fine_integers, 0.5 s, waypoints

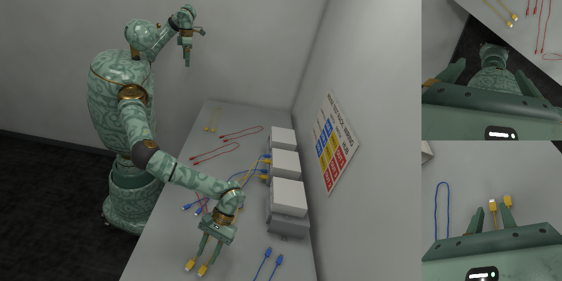R 318 -757 66, -40 -47 -79, -76 65 0, 36. L 333 105 394, 0 0 -100, 0 -100 0, 110. Base. Camera 215 -1102 793, 18 78 -60, 98 -18 7
31771,-75700,6606,10600,-22805,3609,3574,33268,10469,39369,31400,16,-30,11000,0,0,0

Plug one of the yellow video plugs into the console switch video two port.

31085,-76729,5404,10255,-22891,3543,3574,33294,10522,39346,31402,20,-35,11000,5,-5,0
